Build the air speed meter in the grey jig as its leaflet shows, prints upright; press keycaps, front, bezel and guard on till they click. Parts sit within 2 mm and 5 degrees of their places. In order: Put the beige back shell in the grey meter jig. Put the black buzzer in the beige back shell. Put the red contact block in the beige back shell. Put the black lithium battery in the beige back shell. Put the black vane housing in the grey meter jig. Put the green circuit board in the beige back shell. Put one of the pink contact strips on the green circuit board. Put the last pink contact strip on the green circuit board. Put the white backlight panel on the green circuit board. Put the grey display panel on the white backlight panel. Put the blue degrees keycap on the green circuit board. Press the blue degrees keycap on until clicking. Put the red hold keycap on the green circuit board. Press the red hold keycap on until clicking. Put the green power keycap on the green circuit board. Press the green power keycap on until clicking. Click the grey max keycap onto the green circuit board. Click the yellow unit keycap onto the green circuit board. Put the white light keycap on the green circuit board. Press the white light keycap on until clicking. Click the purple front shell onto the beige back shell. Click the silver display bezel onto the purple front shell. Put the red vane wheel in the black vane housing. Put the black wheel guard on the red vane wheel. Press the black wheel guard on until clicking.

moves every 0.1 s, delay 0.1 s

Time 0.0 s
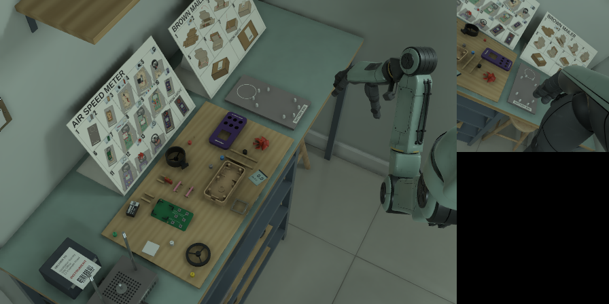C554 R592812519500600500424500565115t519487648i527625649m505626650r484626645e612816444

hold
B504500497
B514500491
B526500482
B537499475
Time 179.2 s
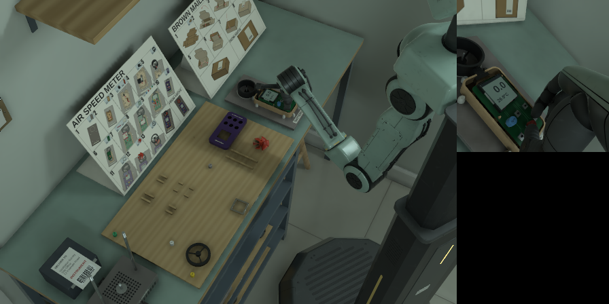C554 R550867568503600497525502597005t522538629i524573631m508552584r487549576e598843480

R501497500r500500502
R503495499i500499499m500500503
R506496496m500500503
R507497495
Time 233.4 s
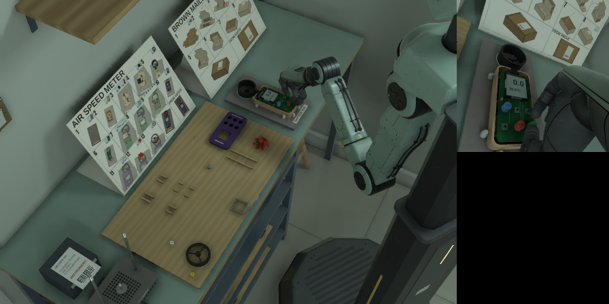C554 R552867572500600499448500585004t522538629i524570631m508552584r487549575e605843477

Rm500500503
Rm500501502
R501497500t500501500m499501502r500500501
R502495501
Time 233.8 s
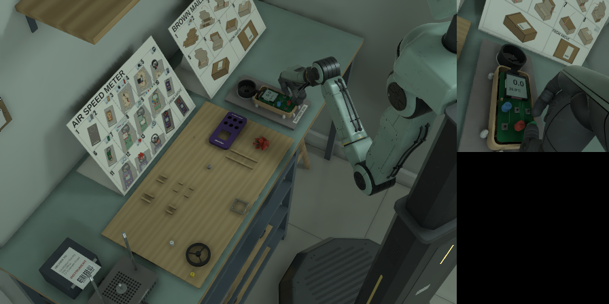C554 R552867572500600499448500585005t522539629i524573631m508552589r487548579e605843477

R505496502m500500501
R508497502
R506498501
hold
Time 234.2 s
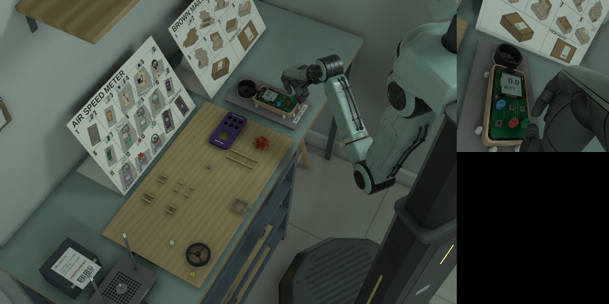C554 R555865573500600499448500585004t522539629i524573631m508552590r487548580e605843478

R500500500
hold
Rt500498500i500502500
R500499500t500497500i499503500
R499498499500499500500
R494495495500496500500
R487493489500491500500
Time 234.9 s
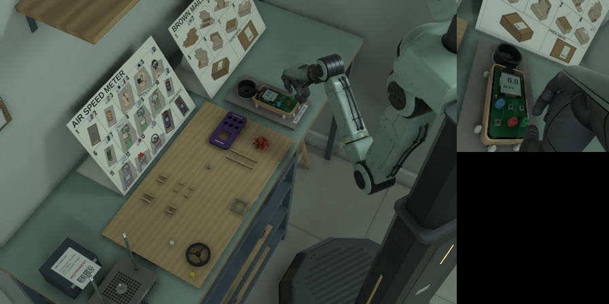C554 R555865573500600499447500585008t522537629i523576631m508552590r487548580e605843478

R478496480500484500500
R470499473500479500500
R464500468500475500500
R460500464500472500500
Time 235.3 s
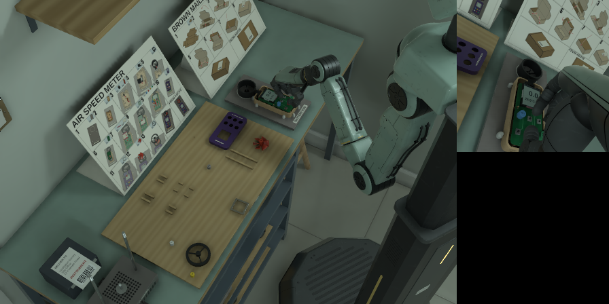C554 R547863566500600500433500574009t522537629i523576631m508552590r487548580e604843477

R459500463499471500500
R458500463499471501500
R458500463499470501500
R459500463499470501500
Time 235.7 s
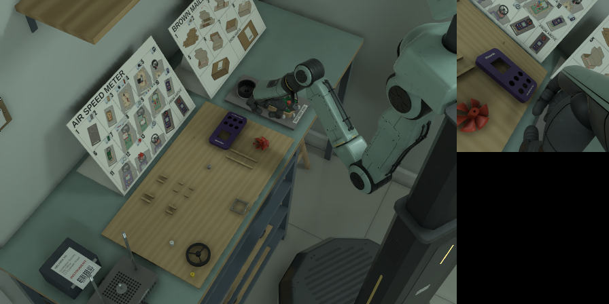C554 R527863549501600501406501535009t522537629i523576631m508552590r487548580e601843479

R459500463499471501500
R459500463499471501500
R458500463499471501500
R458500463499471501500
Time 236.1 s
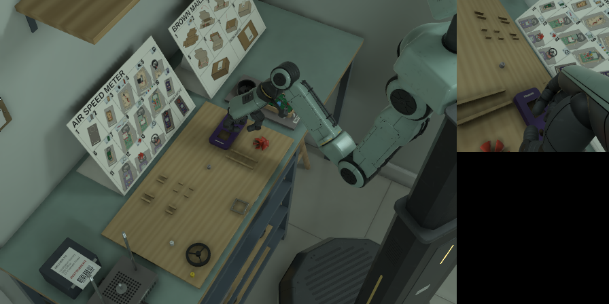C554 R509863532501600501401501490009t522537629i523576631m508552590r487548580e593842484

R458500463499471501500
R459501464499472500500
R466506469499476500500
R473512476499481501500
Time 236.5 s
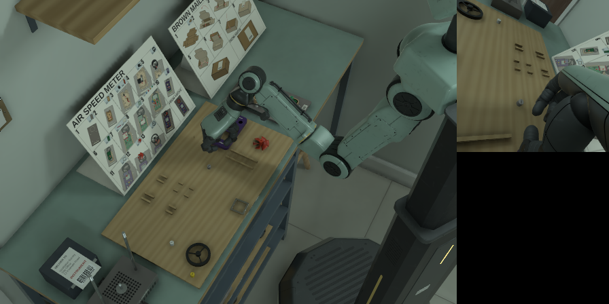C554 R493863518501600501412501453009t522537629i523576631m508552590r487548580e579837489

R484515486499488501500
R493514494499495501500
R498508499
R500503500
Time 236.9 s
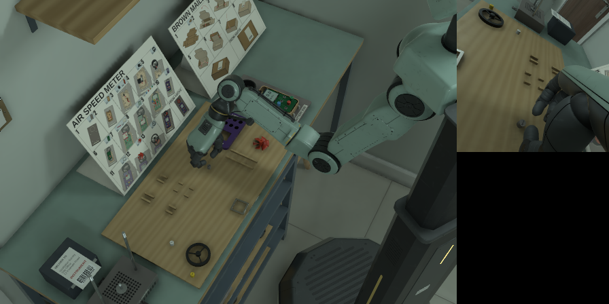C554 R482869509500600501426501432009t522537629i523576631m508552590r487548580e572835490

hold
hold
R502503496500499500500
R503506492500498500500
